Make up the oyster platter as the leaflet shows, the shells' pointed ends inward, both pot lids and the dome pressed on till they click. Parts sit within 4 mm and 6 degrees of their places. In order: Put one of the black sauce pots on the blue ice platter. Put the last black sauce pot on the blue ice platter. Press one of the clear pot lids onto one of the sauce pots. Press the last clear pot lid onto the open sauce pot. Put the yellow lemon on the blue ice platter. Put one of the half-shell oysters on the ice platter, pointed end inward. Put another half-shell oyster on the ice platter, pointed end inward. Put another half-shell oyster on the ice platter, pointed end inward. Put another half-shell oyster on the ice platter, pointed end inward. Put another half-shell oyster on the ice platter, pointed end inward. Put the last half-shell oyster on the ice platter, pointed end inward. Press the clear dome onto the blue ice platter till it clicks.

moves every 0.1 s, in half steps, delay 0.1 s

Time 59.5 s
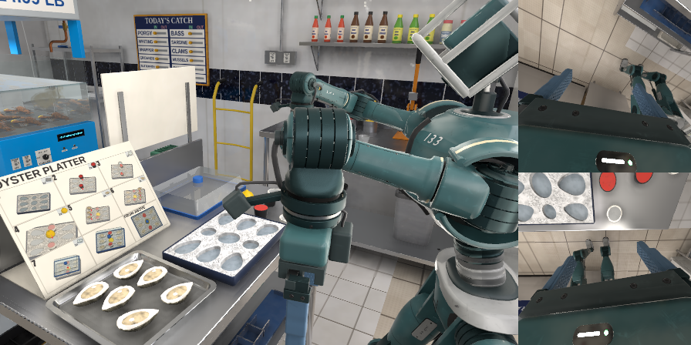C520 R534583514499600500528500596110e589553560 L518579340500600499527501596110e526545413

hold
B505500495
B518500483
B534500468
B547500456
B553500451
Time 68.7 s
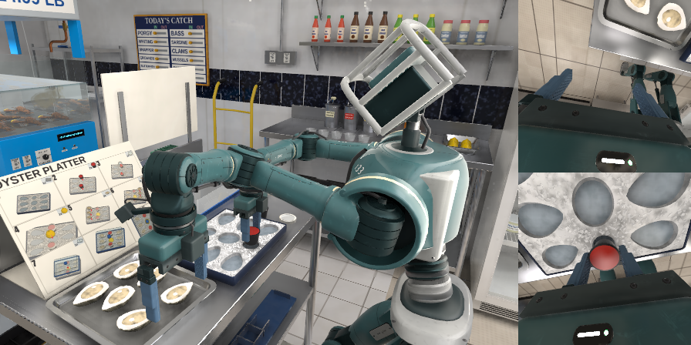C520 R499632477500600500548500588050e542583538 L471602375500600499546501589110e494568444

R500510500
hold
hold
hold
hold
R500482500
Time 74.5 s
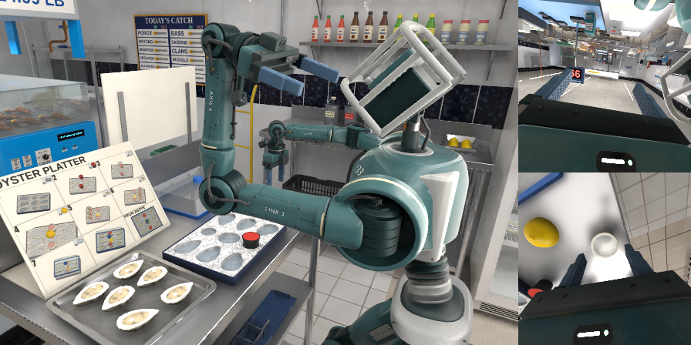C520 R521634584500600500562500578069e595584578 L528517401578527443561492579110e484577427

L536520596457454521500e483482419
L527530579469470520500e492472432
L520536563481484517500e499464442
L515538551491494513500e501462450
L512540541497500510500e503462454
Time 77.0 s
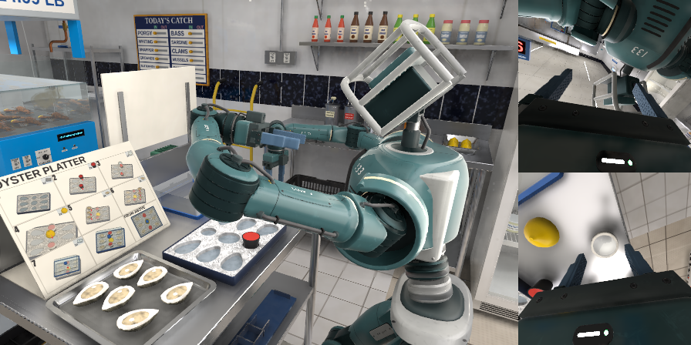C520 R521634584500600500562500578069e595584578 L526551434597510477521517596110e491552375

L496504496e504498494
hold
L498502500500500498500
hold
L500500500500500500500
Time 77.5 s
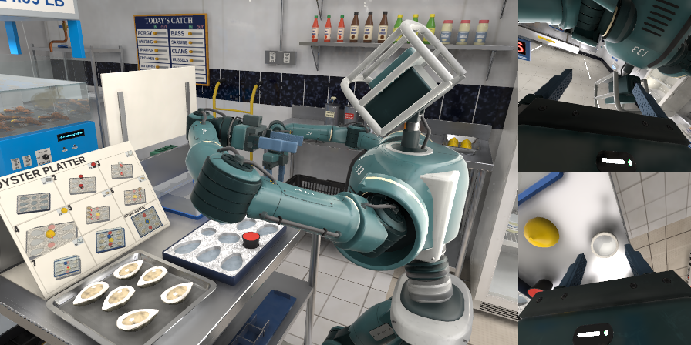C520 R521634584500600500562500578069e595584578 L525552433597509478521515597110e491552373

hold
hold
L500502502500500500460
L499512514502500504460
L496524532503500510460
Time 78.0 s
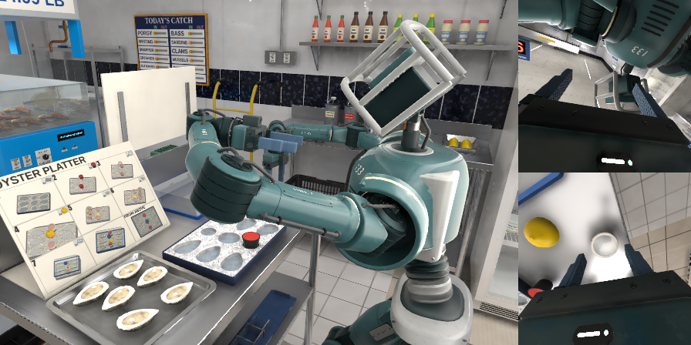C520 R521634584500600500562500578069e595584578 L525552434597509478521514597105e491552373

L492544561507500522464
L489564585510498533500e486482573
L488578603512498541500e489478587
L486584611515498547500e493480593
L485588613515498549500e500484594
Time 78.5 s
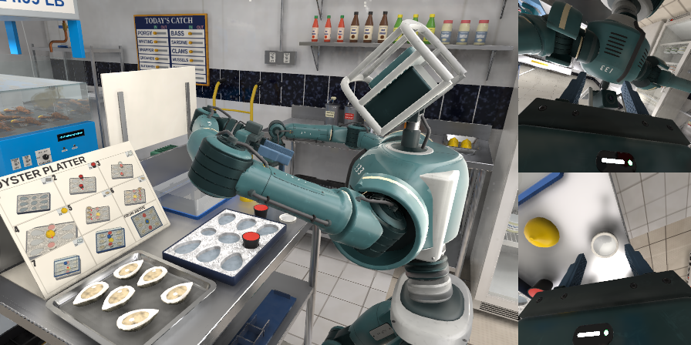C520 R520633584500600500562500578069e595584578 L522568454591536480517512598065e488549389

L483588613515498549500e506486594
L481588615515500549500e512488595
L481586615515500549500e518490595
L481586615515500549500e526492595
L479584615513500549500e532496594
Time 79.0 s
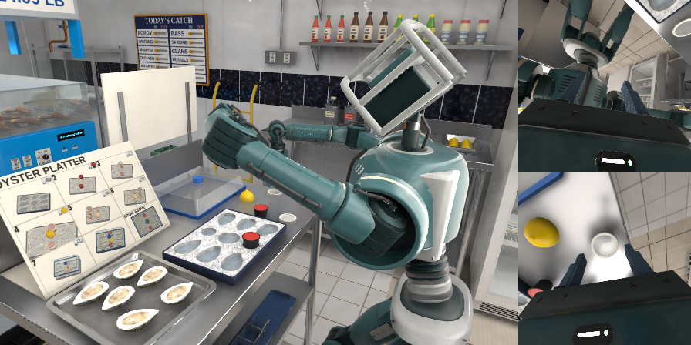C520 R521634584500600500562500578069e595584578 L517591484566574487513506599065e490546415

L477582616513500549500e538500596
L477582616513500549500e544504596
L477584616513502551500
L477582614513502551500
L476578604511500547500
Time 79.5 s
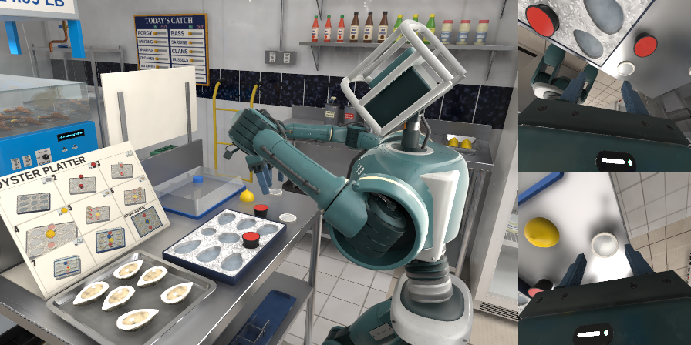C520 R520633584500600500562500578069e595584578 L510613514527596494514502599065e500547441

L479572589508500542500e546544573
L485560559508500530500e529538548
L492544531505500518500e511528523
L495524510e500516508
hold
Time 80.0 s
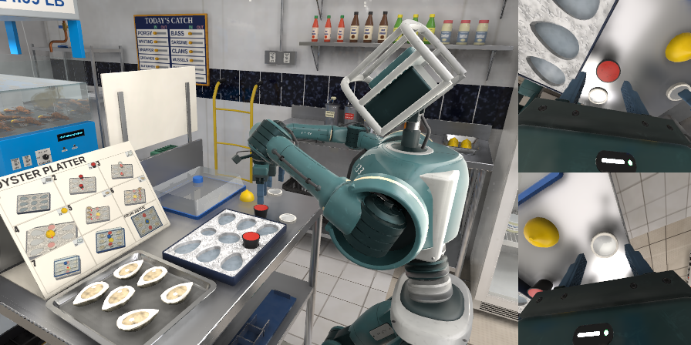C520 R521634584500600500562500578069e595584578 L507628531500600499514501599065e510557458

hold
hold
L498510502
L496524506e496524504
L496542506e492538506
L498552506e494540506
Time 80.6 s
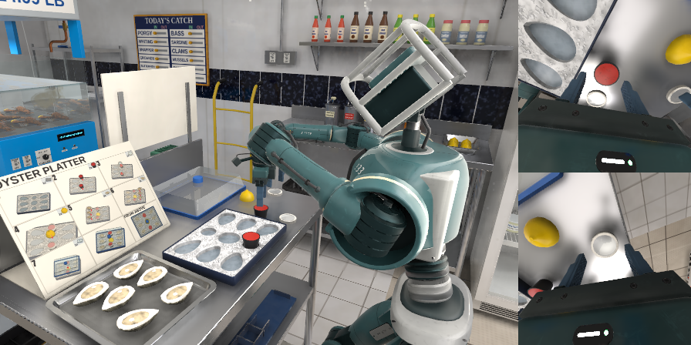C520 R521634584500600500562500578069e595584578 L506630531500600500514500599065e509560458

L500544504
L500528502
L500514500
hold
hold
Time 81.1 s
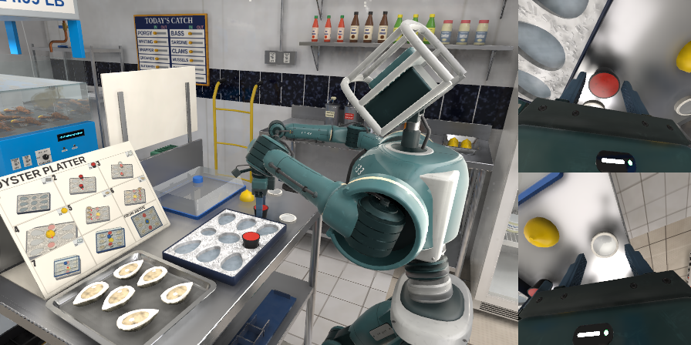C520 R521634584500600500562500578069e595584578 L506640532500600500514500599065e509567460

hold
L500498500502500500481
hold
hold
hold
hold
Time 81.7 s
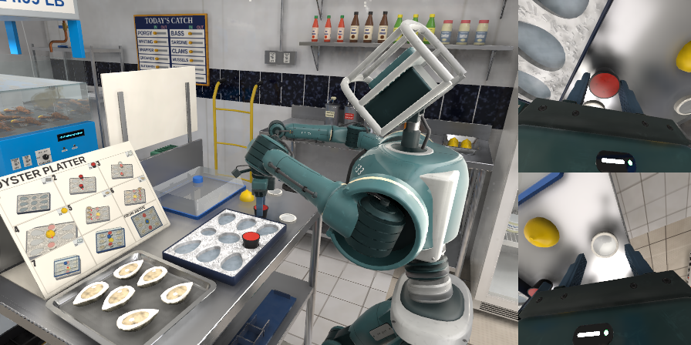C520 R520634584500600500562500578069e595584578 L506640532500600501514499599051e508566459

hold
L500492500
L500478500
L494456494
L483436483
L462432462
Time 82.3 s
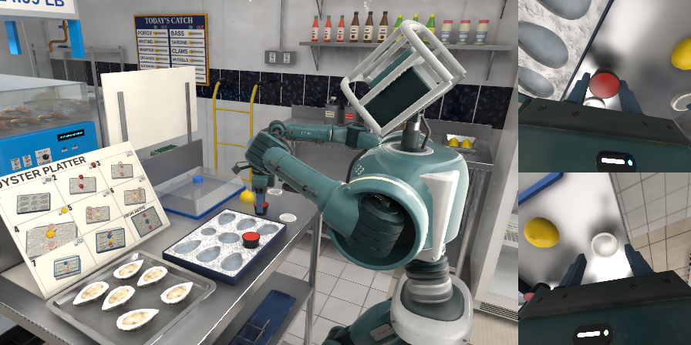C520 R521634584500600500562500578069e595584578 L506635532500600501514499599051e508564458

L436446438
L419468421
L413486415e449478421
L411496413e455484424
L411500413e459492424
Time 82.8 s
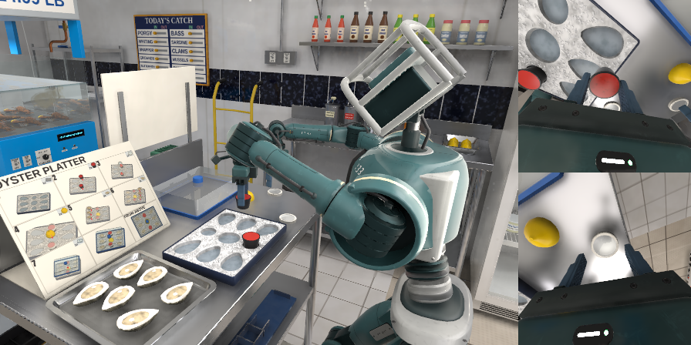C520 R520634584500600500562500578069e595584578 L489624515500600501514499599051e497555442

L415504417e466498430
L424508426
L445512445
L466518466
L483516485
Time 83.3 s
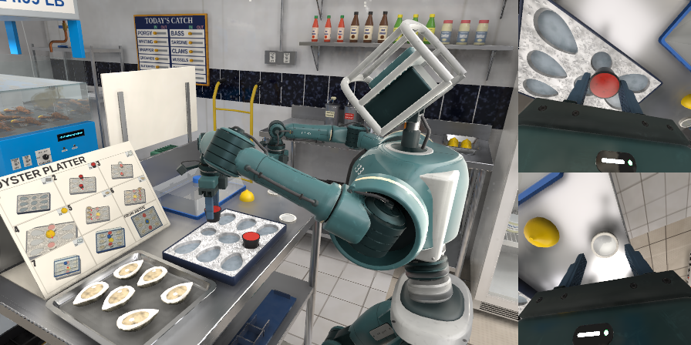C520 R520634584500600500562500578069e595584578 L469625495500600501514499599051e488554424

L496510496
L500502500
hold
hold
R500510500 L498506502
R500520498 L498516506
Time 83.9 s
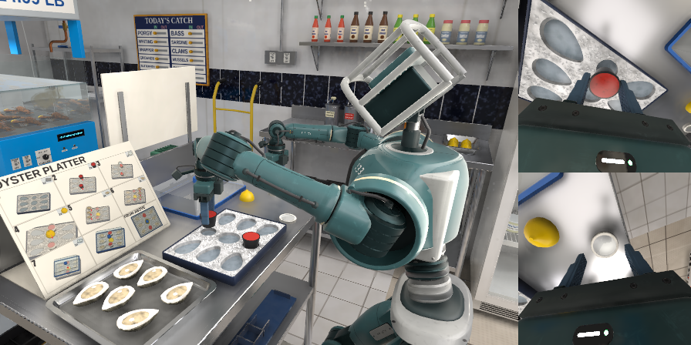C520 R521634584500600500562500578069e595584578 L466628493500600501514499599051e487556423

R502534498 L498530508498500500500
R502542500 L498538506
R500536500 L498534504
R500524500 L498522500500500500514
hold
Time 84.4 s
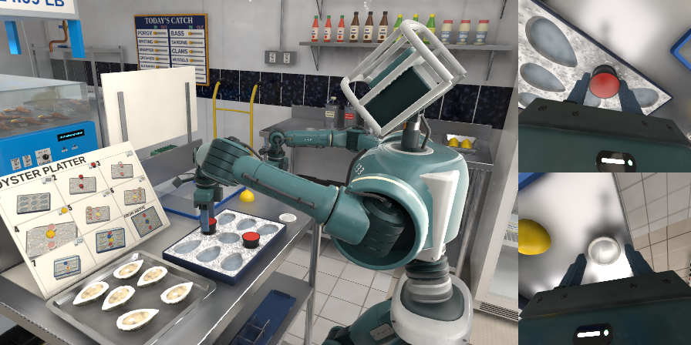C520 R521642584500600500562500578069e596587578 L466635495500600500514500599051e487560426

hold
R500500500 L500500500
hold
hold
L500484500
L504468504500502502505
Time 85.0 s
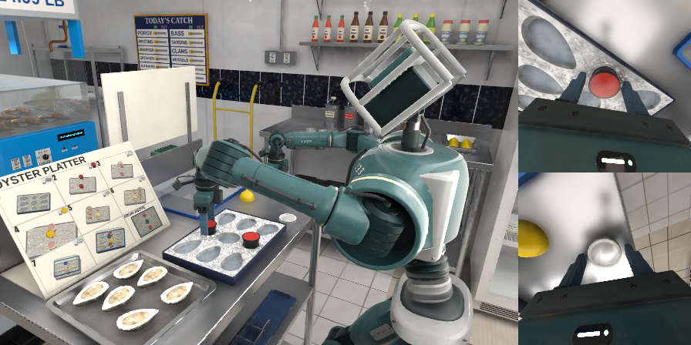C520 R521643584500600500562500578069e596588578 L466636494500600500514500599065e487561426

L527454514500510502500
L556452529500518502500
L585462545502524504500e524466527
L603480554500530504500e531470542
L610492558500534504500
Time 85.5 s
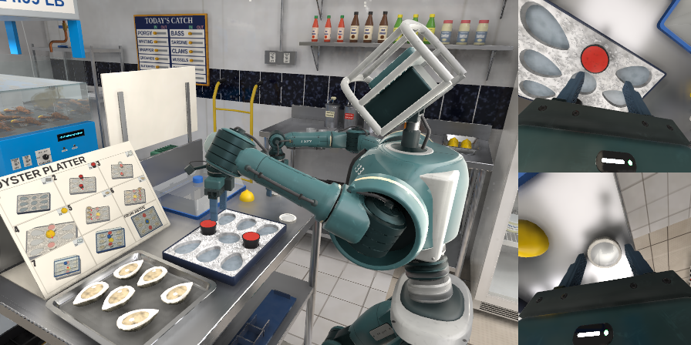C520 R521643584500600500562500578069e596588578 L476626500498600501525500597070e490554428

L612498560502534504500
L612500560502534504500
L612502560502534504500
L612504560504532504500
L608508558504532504500e550502561
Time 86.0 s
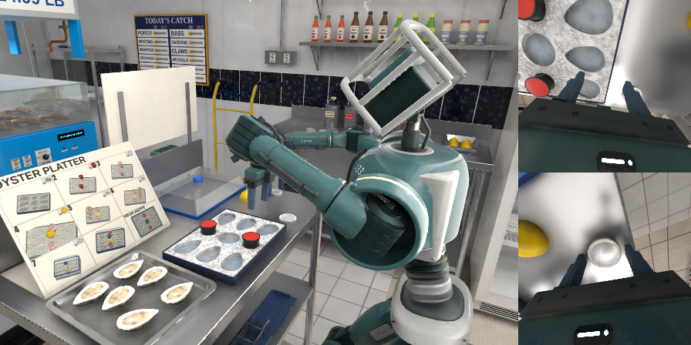C520 R521643584500600500562500578069e596588578 L503625515495600502552501586070e499551443

L595522550504530502500e547508557
L579534541504526502500
L545540523502518502500
L517536509502510500500
L502522502502504500500
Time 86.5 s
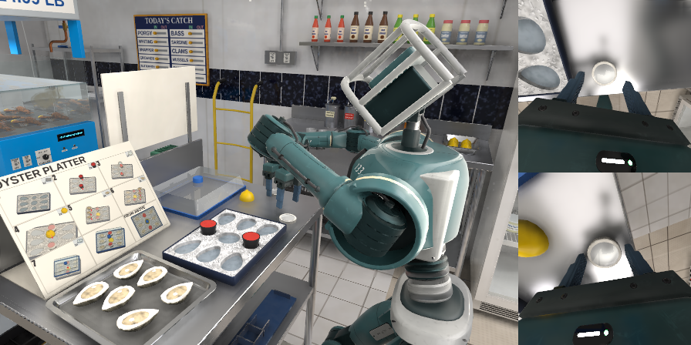C520 R521643584500600500562500578069e596587578 L529631528493599507573501568070e510554457

hold
hold
hold
R500500500500500500482
hold
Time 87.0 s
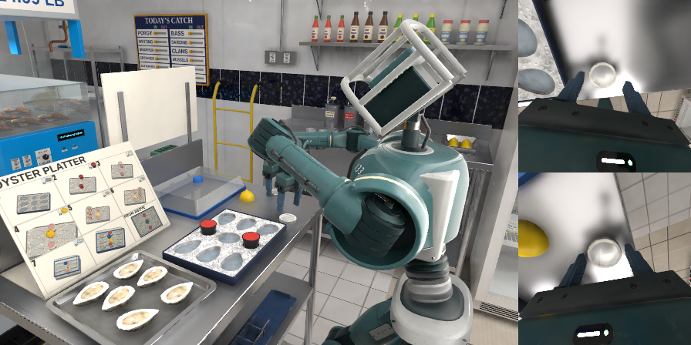C520 R521643584500600500562500578069e596587578 L529634529493599508574500567070e510556457

hold
hold
R498496500 L498500498
R498480500500500500494 L487498485
R500458500 L474494465500496500500
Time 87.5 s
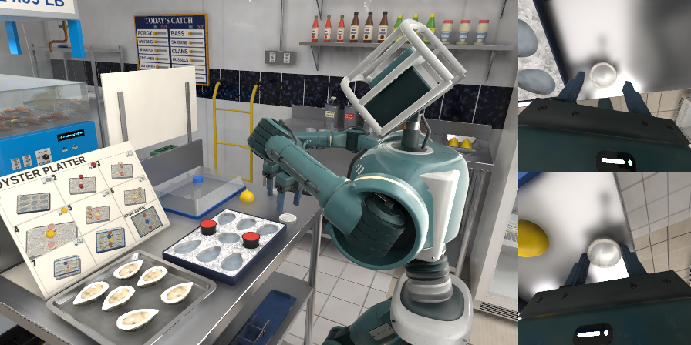C520 R521643584500600500562500578057e596587578 L528634528493599508574500567070e510556457

R500424496 L454488439498490498500
R499398486 L437482418498486498500
R499392456 L422480400498484498500e446464405
R499402422 L417478391498482498500
R502434392 L417478389498480498500
